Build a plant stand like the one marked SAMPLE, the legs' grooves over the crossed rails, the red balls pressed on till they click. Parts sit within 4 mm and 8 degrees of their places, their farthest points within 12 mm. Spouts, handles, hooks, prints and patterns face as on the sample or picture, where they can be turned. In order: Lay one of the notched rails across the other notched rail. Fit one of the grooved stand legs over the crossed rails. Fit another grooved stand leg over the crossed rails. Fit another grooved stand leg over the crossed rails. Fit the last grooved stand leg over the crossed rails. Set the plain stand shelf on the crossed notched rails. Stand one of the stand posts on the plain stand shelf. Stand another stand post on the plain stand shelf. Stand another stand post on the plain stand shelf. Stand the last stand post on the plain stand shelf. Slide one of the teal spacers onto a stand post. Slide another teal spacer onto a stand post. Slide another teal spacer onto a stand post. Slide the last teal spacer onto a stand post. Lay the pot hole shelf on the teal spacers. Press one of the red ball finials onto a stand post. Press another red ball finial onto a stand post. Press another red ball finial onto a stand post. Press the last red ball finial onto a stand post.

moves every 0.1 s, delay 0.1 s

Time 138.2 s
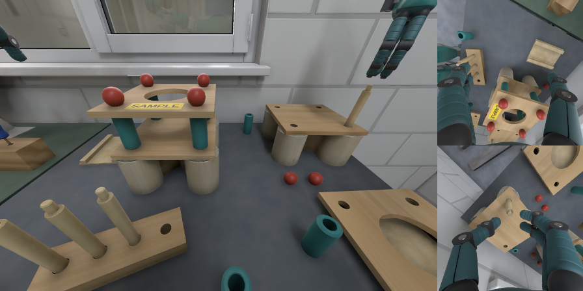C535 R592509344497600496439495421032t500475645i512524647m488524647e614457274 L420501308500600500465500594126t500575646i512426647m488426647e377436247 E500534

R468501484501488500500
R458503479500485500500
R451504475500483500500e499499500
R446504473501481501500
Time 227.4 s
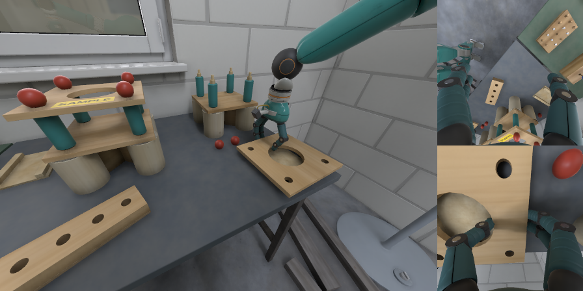C535 R544568356498600502451497587049t500467644i512533646m488533646e600467326 L388502229500600500410500545126t500575646i512426647m488426647e399436156 E457534

R497471504499494499500
R495463508499488499500
R493456512499482499500
R491451514499477500500
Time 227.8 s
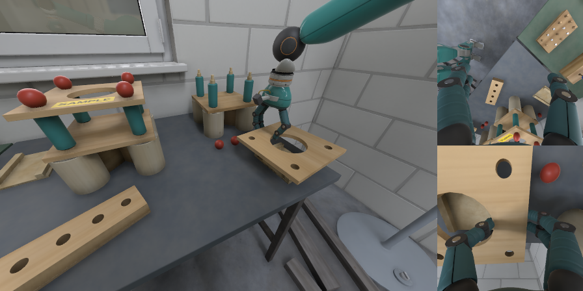C535 R542556358498600503442497582049t500467644i512533646m488533646e601461325 L388502229500600500410500545126t500575646i512426647m488426647e399436156 E457534

R490446515499475499500
R490444516499474499500
R489444516499474499500
R490444517499474499500
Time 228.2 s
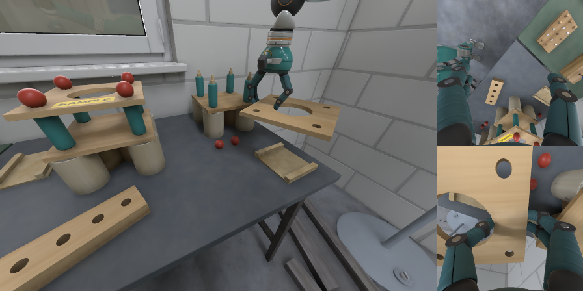C535 R538534365498600502417497556049t500467644i512533646m488533646e601455325 L388502229500600500410500545126t500575646i512426647m488426647e399436156 E457534

R490444516500474499500e487491506
R490444516500475500500
R490446516500475500500
R489447516500474499500
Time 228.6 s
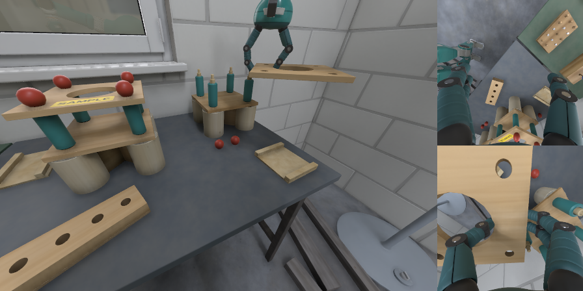C535 R534509372498600501402498522049t500467645i512533646m488533646e596451327 L388502229500600500410500545126t500575646i512426647m488426647e399436156 E457534

R490455515500476499500
R491468514500478499500
R493484512500481499500
R495503509500486499500
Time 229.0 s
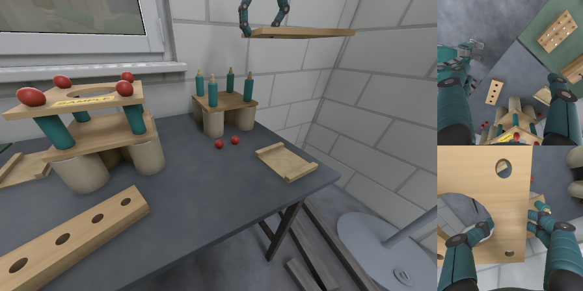C535 R529490378497600500401497486049t500467645i512533646m488533646e586450331 L388502229500600500410500545126t500575646i512426647m488426647e399436155 E457534

R496518506501491499500
R498529503501495499500
R499532501
R500527500e504505499
